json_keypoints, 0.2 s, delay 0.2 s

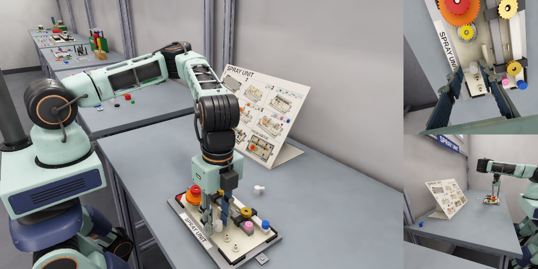R 285 -358 54, 0 -1 -100, 100 -1 0, 37. Base. Camera 15 -713 525, 48 74 -47, 84 -55 -1
{"arm": {"points": [284.6, -357.2, 173.9, 256.0, -357.8, 53.9, 313.4, -358.3, 53.9]}, "base": [0.0, 0.0, 0.000]}

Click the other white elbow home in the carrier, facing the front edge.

{"arm": {"points": [294.9, -354.3, 203.4, 266.6, -358.4, 83.3, 323.5, -350.6, 83.4]}, "base": [0.1, 0.0, 0.000]}
